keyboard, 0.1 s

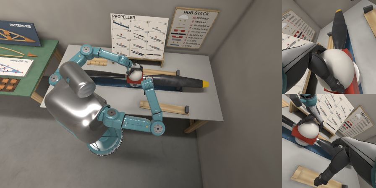R 89 906 557, 0 100 0, 31 0 95, 96, tips 15 -22 118, 21 115 118, 4 117 120. L -6 994 756, 1 100 0, -89 1 -45, 96, tips 16 25 117, 21 -107 123, 4 -109 124. Base. Camera 1199, 4 88 47, 100 -4 0

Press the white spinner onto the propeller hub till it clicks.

L> f3
